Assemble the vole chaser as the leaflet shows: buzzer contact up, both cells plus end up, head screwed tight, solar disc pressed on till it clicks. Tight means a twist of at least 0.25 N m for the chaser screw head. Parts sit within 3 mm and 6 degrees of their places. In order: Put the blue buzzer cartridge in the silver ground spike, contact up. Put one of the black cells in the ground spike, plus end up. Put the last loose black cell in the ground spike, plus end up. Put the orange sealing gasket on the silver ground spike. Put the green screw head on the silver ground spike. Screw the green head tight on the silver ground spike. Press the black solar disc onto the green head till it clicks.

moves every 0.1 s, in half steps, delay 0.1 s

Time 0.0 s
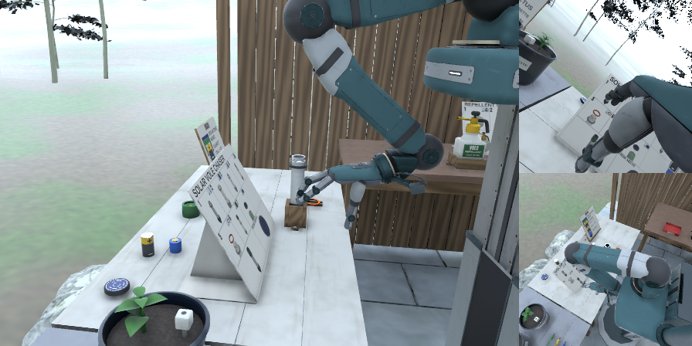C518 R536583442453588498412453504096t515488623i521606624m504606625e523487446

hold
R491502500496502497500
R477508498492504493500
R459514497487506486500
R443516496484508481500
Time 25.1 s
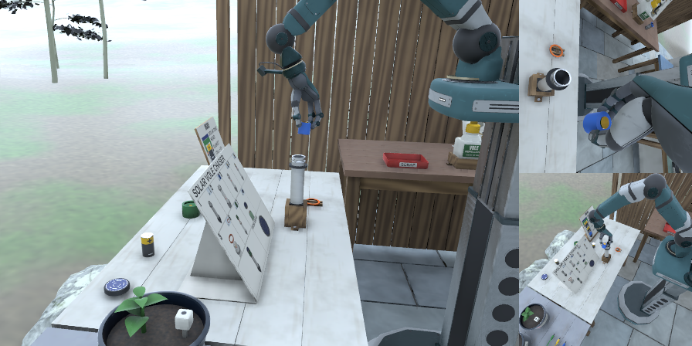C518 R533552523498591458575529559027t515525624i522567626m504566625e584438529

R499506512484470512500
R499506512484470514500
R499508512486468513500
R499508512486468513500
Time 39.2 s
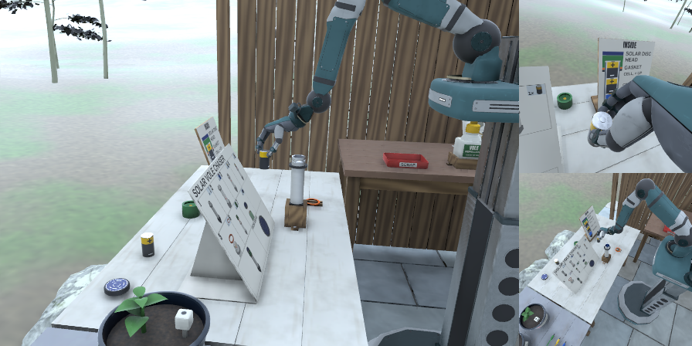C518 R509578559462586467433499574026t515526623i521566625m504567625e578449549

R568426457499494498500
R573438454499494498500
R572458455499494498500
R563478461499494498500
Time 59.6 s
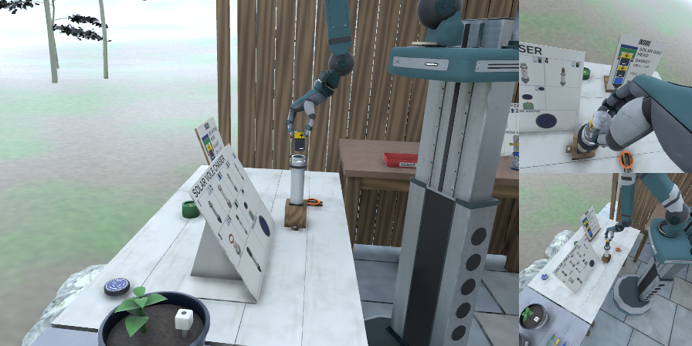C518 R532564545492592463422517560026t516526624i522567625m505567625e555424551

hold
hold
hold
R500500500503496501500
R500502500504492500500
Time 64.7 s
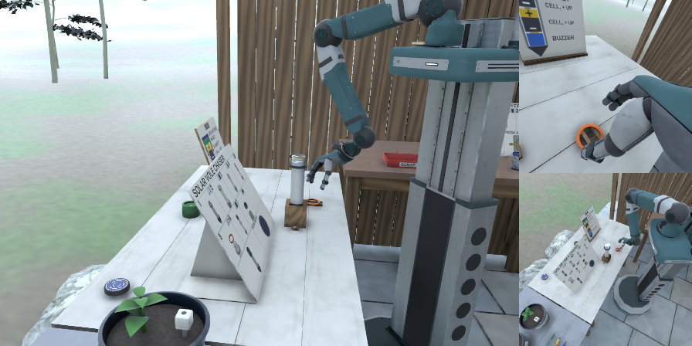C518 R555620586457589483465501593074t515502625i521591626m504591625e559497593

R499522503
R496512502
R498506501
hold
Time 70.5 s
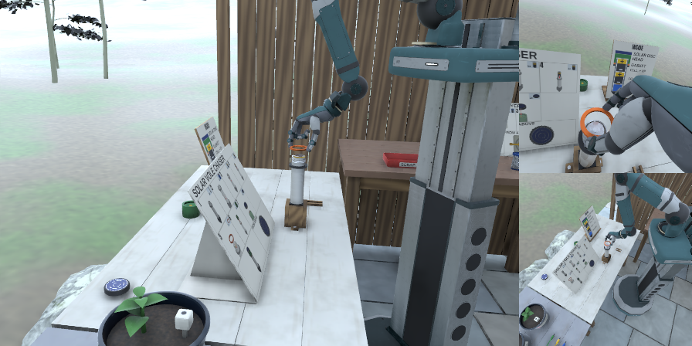C518 R533574546471588464422500563033t516513625i515580626m506543569e543446553

hold
R499500498501500502500
R500500500
R500500500500500500500
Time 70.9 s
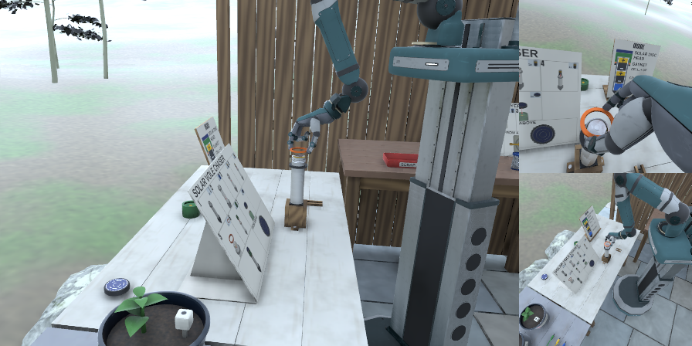C518 R533575545470588463422500563033t516513625i515580626m506543569e543447553

R501504502
R504512503501502502500
R504518503
R501516502
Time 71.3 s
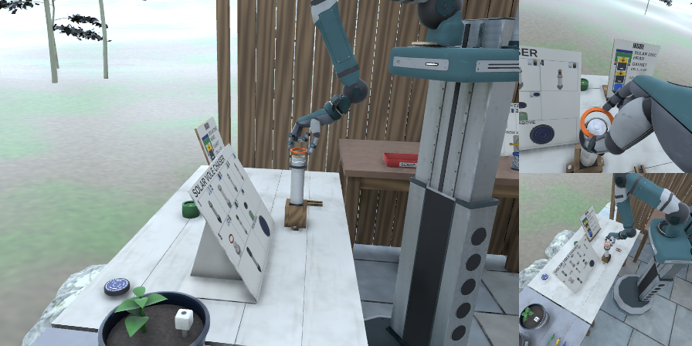C518 R533576546470588464422499563033t516513625i515580626m506543569e542450553

R501516502
R500518500
R500520500
R500522500
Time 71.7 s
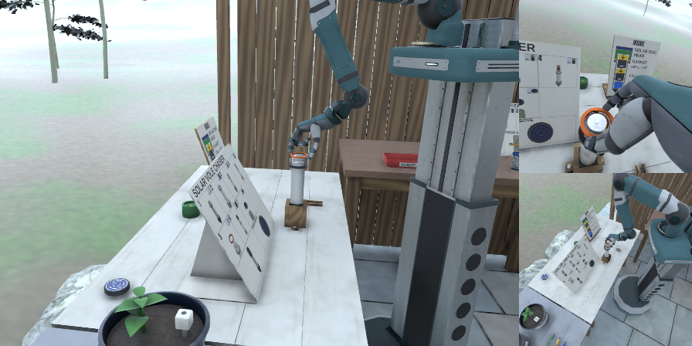C518 R533580546469588464422499563033t516513625i515580626m506543569e541454554

R500522500
R500520500
R500516500
hold
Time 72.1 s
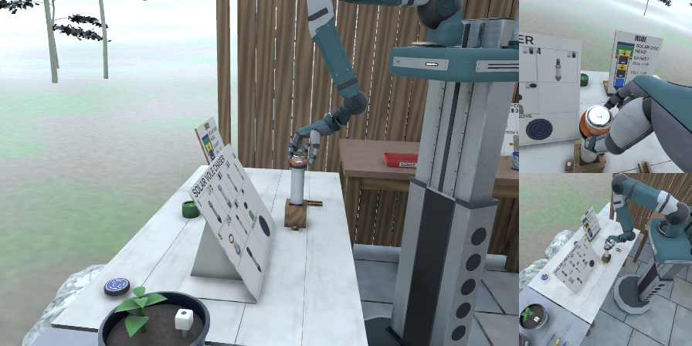C518 R533585546469588464422499563033t516513625i515580626m506543569e540459554

hold
hold
R502500499500500500500t500502500i500498500
Rt499500500i500499500
R500498500t500498500i500502500
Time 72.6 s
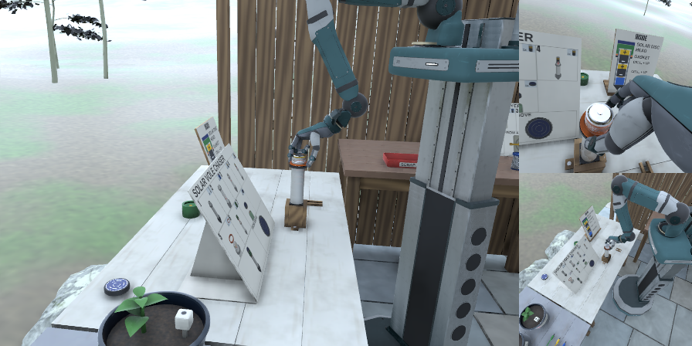C518 R533585546469588464422499563034t515513625i515580626m506543569e540459554

Rt500496500i500505500
Rt500490500i500511500m500500501
Rt500491500i500509500m500500503
Rt500494500i500505500m500500504
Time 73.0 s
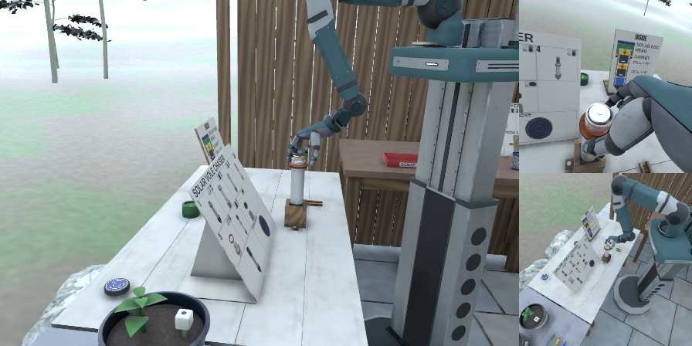C518 R533585546469588464422499563047t515505625i515590626m506543570e540459554

hold
Rm500500502
hold
R500490500m500500501
R501472502
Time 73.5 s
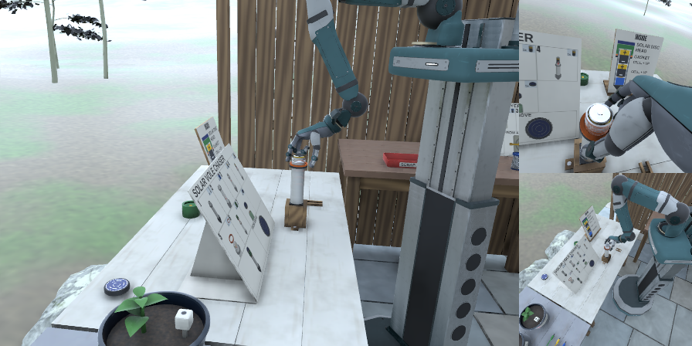C518 R533585546469588464422499563049t515503625i515591626m506543574e540458554

R504450509499504498500
R512430521498508496500
R504436518498508496500
R479464499496500497500
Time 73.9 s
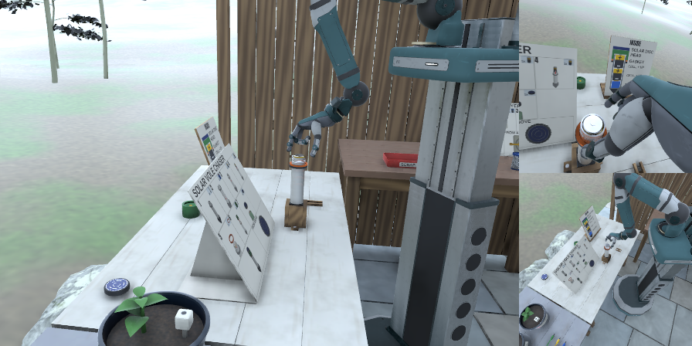C518 R535573549469588464425501566049t515503625i515591626m506543574e545444556

R459492469499490498500
R452508436501480502500
R455510419502474504500
R463508418502474504500
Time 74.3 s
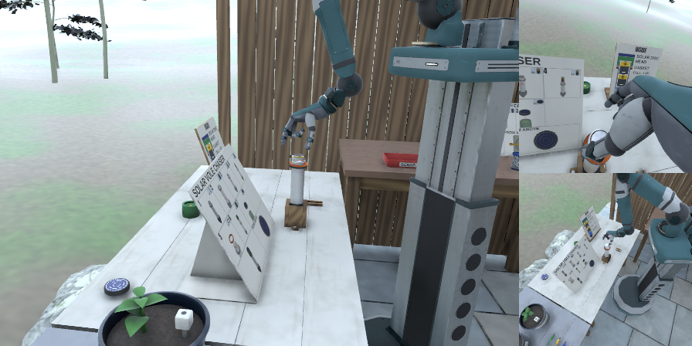C518 R527572540473588461419501558049t515503625i515591626m506543574e545441546

R470504428502478504500
R479502446501484502500
R488500466500490500500
hold
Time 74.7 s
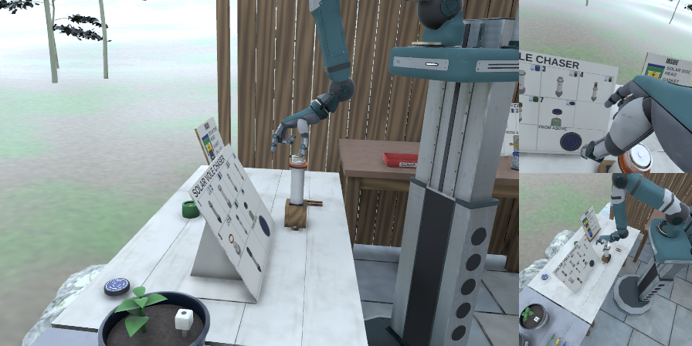C518 R521573527477588459411499546049t515503625i515591626m506543574e545441537

hold
hold
B501500497
B504500487
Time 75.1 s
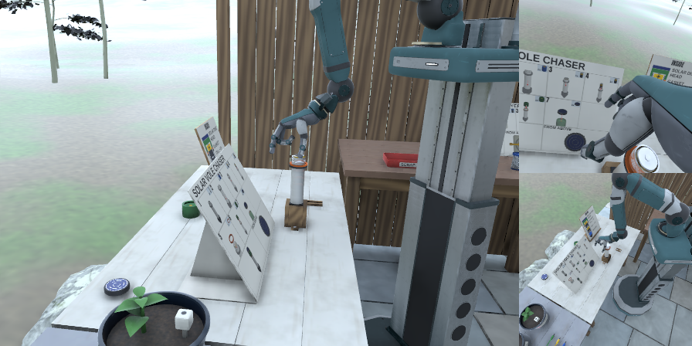C518 R521573526478588458411499545049t515503625i515591626m506543574e545441536

B508500472
B512500457
R496502502 B515499445
B518499436
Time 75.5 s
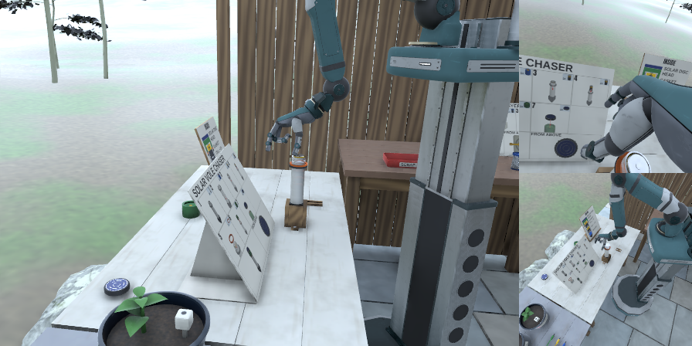C518 R516572536474588461416499554049t515503625i515591626m506543574e540441546

B519499431
R501500502 B520499427
B521498426
B520499429
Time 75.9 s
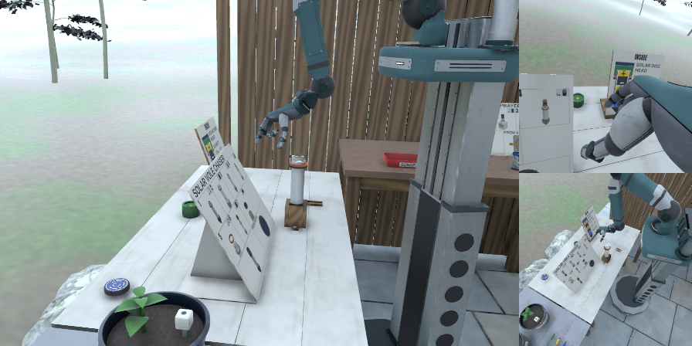C518 R508573560466588467429499570049t515503625i515591626m506543574e533441565

B518499438
B515499447
R502498499 B512499457
B508499471
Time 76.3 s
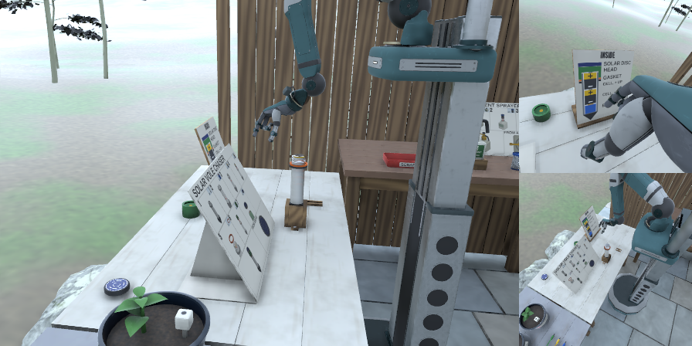C518 R505573581461588474443499582049t515503625i515591626m506543574e531441580

B504500486
R501498497
hold
hold
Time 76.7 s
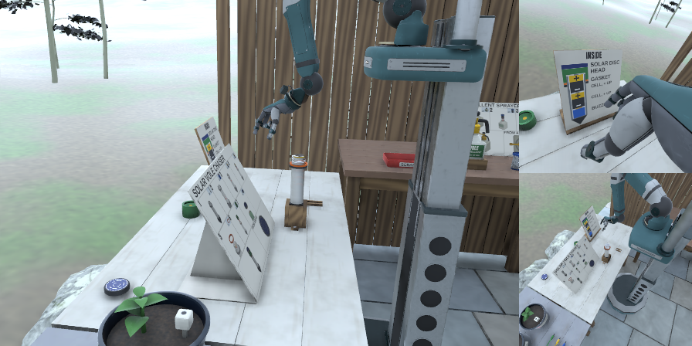C518 R504572586460588475446499584049t515503625i515591626m506543574e531441583

hold
R482508491500494496500t500498500i500502500
R463516478501486493500
R443526465503478488500
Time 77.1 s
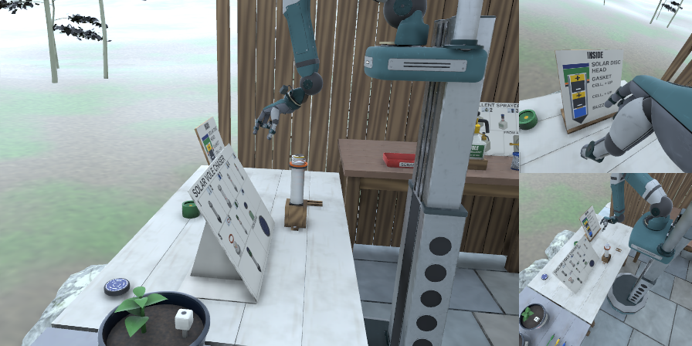C518 R502574584463589474443500582050t515502625i515592626m506543574e530441580

R426532455504472485500
R414538450505468482500
R411540447505468482500
R410542450505470482500
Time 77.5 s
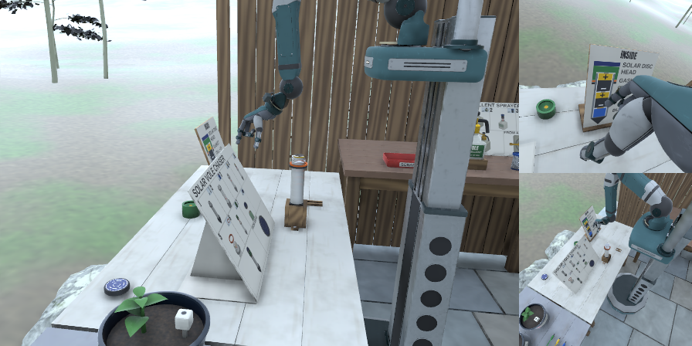C518 R486581575479593471427505568052t515501625i515592626m506543574e525445570

R409544452505472482500
R407548458505474482500
R408552464505476482500
R409558472506478484500
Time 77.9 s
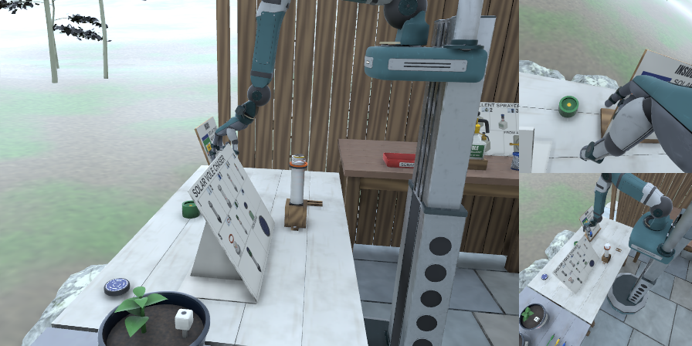C518 R467592565498596472416514552052t515501625i515592626m506543574e520456562

R411562480504482485500
R414562487505484487500
R421560493504486489500
R441548497503490492500
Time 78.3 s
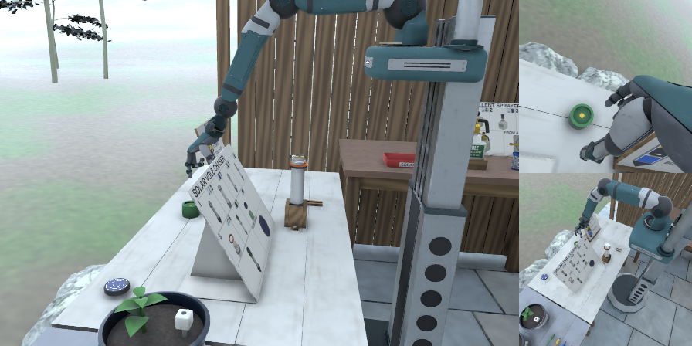C518 R449605561514596476412523541052t515501625i515592626m506543574e518479559

R462534500502494495500
R481516502
R494506501
hold
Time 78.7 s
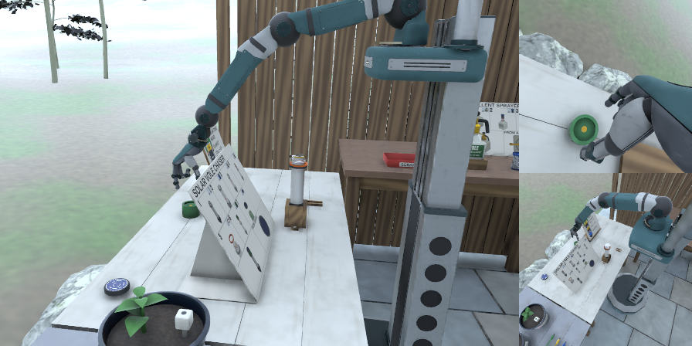C518 R442611561519596477411526537052t515501625i515592626m506543574e519489558

hold
hold
R501510502e500508500
R501524502e500524500
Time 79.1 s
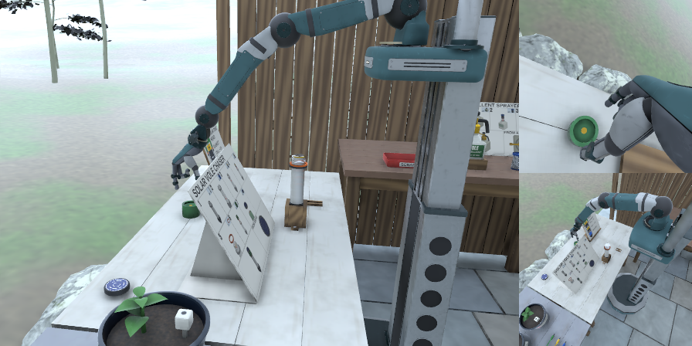C518 R442612561518596477411526538052t515501625i515592626m506543574e519490558

R500536500e500534500
R500532500e500532500
R500520500e500518500
hold
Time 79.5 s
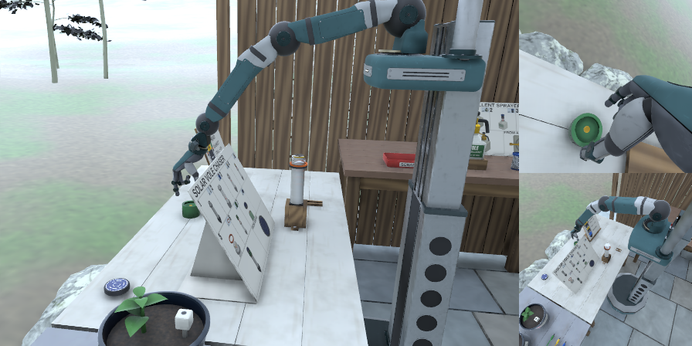C518 R442618561518596477411526538052t515501625i515592626m506543574e519496558

hold
hold
hold
hold
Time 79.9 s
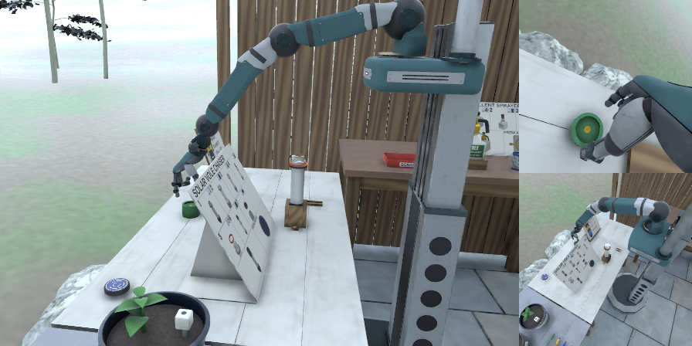C518 R442619561518596477411526538052t515501625i515592626m506543574e519497558

R502504499498504505500
R506508499499508512500
R511514499497512517500
R513520498495514522500
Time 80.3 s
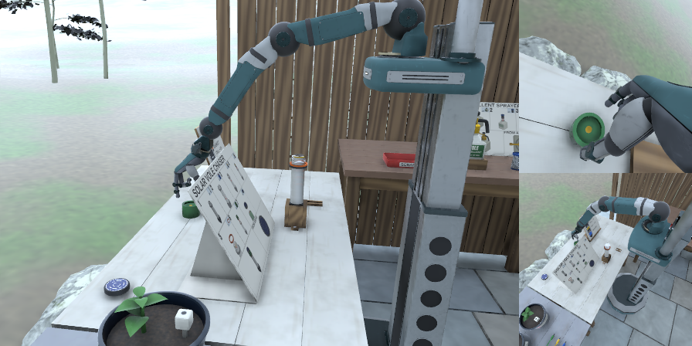C518 R443620561510596475411520542052t515501625i515592626m506543574e519495559

R512530497495512522500
R508536494496510520500
R506536493497506512500
R502528495
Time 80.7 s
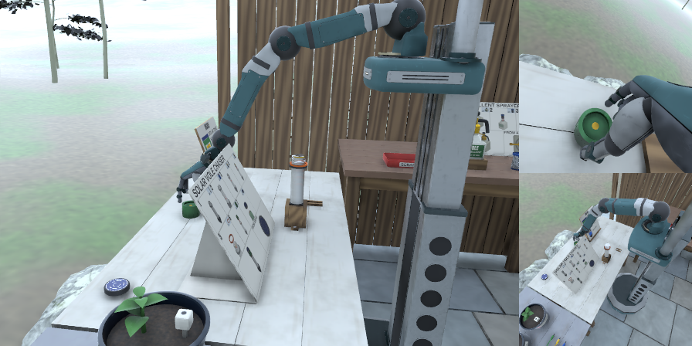C518 R444627559495596472413509548052t515501625i515592626m506543574e520500558

R501516497
hold
hold
Rt500504500i500497500
Rt500510500i500491500
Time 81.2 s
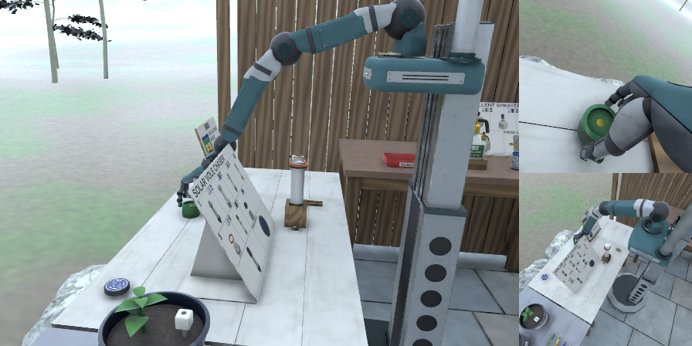C518 R444629559494596472413509548051t515502625i515592626m506543574e520503558

Rt500510500i500491500
Rt500510499i500491499
Rt500509499i500491499
Rt500510500i500489500
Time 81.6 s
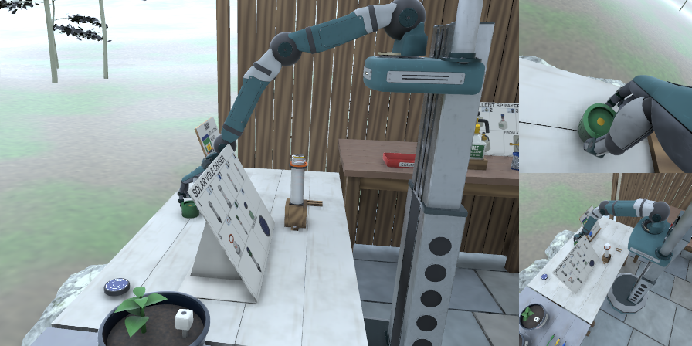C518 R444629559494596472413509548035t515512624i515582625m506543574e520503558

Rt500501500i500497500
Rt501507499i501492499m500500497
Rt501514498i501486498
Rt501515498i501486498m500500497
Rt501517498i502483498m500500497
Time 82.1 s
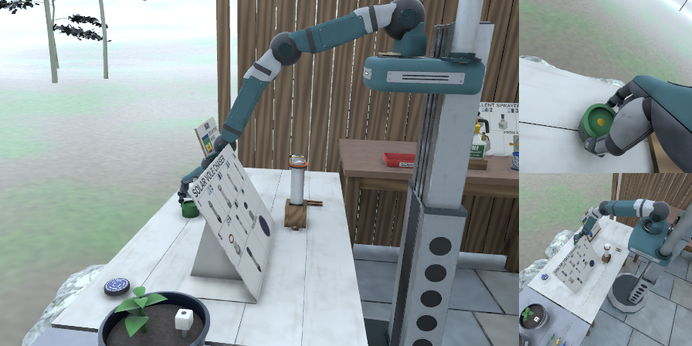C518 R444629559494596472413509548034t515513624i515580625m506543572e520503558

Rt501517498i502483498m500500497
Rm500500497
Rm500500497
hold
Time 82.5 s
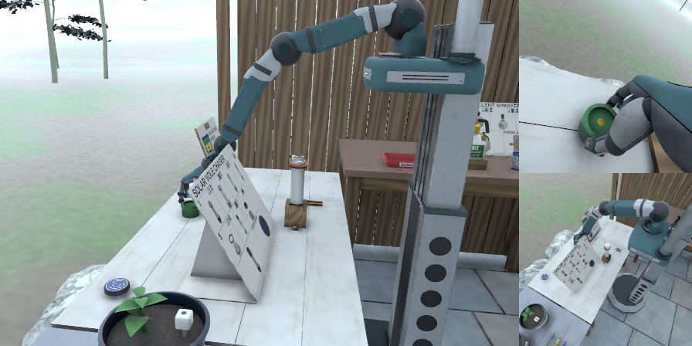C518 R444629559494596472413509548034t515513624i515579625m506543568e520503558

R500496500m500500497
R503480501
R505460502499500498500m500500497
R516436506499502494500
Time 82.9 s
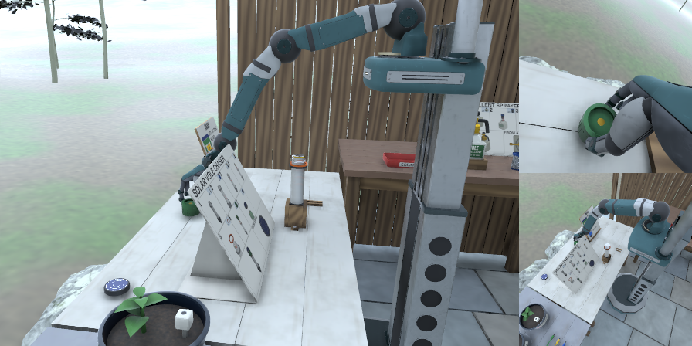C518 R444625559495596472413509548034t515513624i515579625m506543565e519497558

R528418509498504490500
R538410511497504488500m500502499
R545410510498504486500
R551410509498504486500
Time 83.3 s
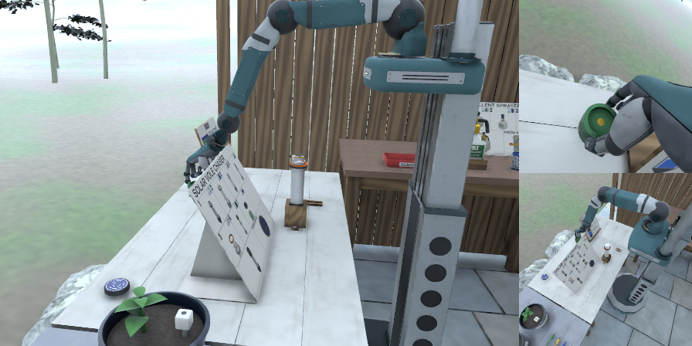C518 R452607561501595470415516551034t515513624i515579625m506545563e518474560

R555412509498504487500
R562418508
R568424508499502494500
R577432508500504496500
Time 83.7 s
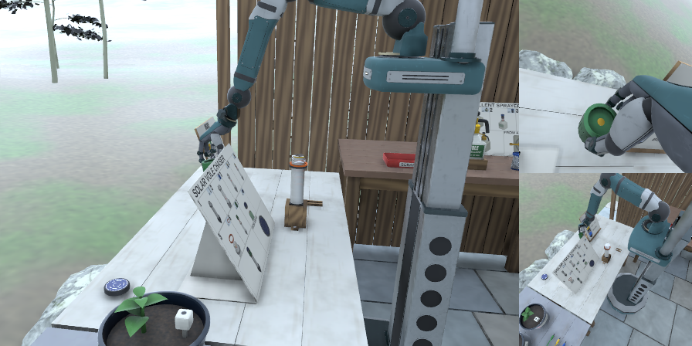C518 R465589563505595469418521553034t515513624i515579625m506545563e523453562

R582442514500506500500
R586452528502508504500
R586462541503512505500
R582472556503516505500
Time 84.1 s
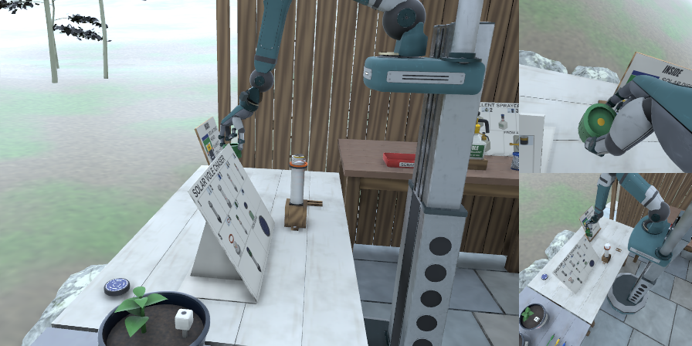C518 R483578569500595470421518558034t515513624i515579625m506545563e530438566

R578478567503520507500
R573484574503522507500
R568486578503524507500
R564490578503524505500
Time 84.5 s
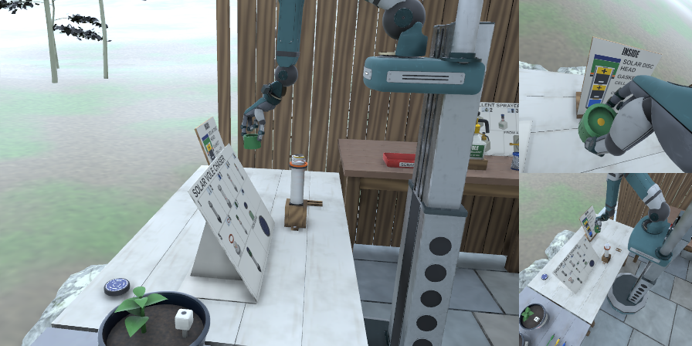C518 R499574584490596473430512570034t515513624i515579625m506545563e536434576

R558492572503524505500
R544494556502518504500
R530496541504512503500
R517498523503506501500
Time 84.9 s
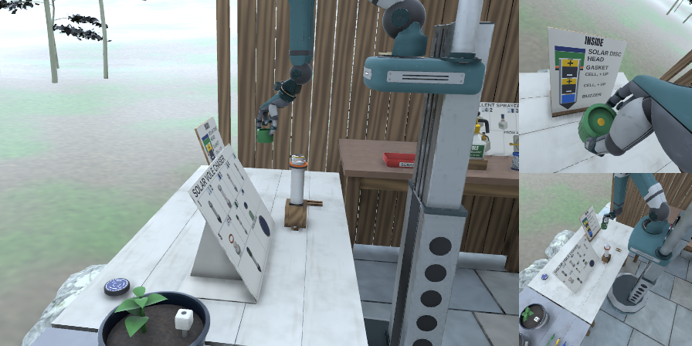C518 R508573596483596476440509580034t515513624i515579625m506545563e541433585

hold
hold
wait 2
B499500501
B491500510
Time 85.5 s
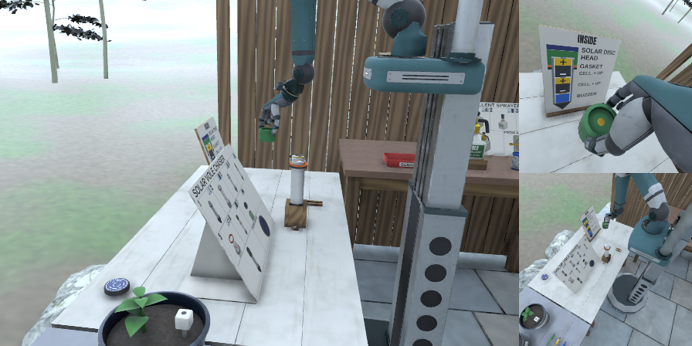C518 R509573597483596477441509580034t515513624i515579625m506545563e542433585

R500500500 B478499527
B464499545
R507496497 B454498556
R505496497 B450497561
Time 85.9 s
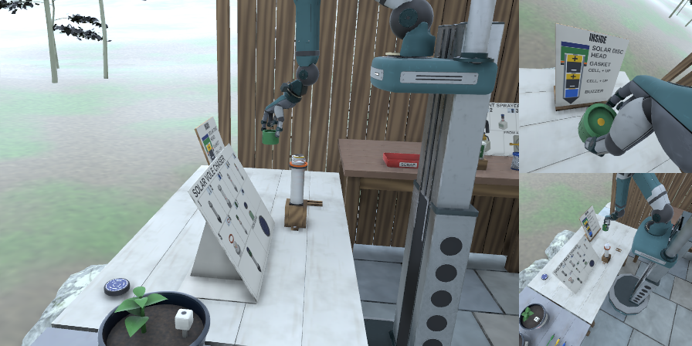C518 R515573585485596476434509574034t515513624i515579625m506545563e552433575

B453497557
B463498543
B477499526
hold
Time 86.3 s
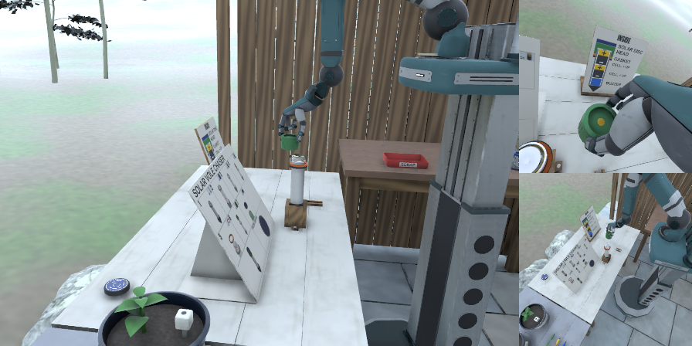C518 R529572567489596474423508563034t515513624i515579625m506545563e564433564

R494504501
hold
hold
hold
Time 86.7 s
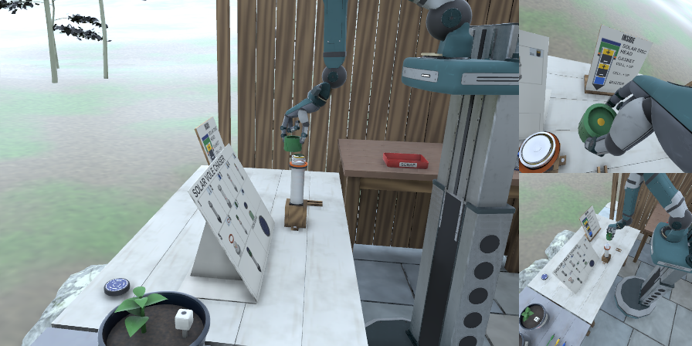C518 R529573567489596473423509563034t515513624i515579625m506545563e564433564

R504484485500496500500
R502472468500492500500
R506462442500486500500
R512460423500480500500t502517498
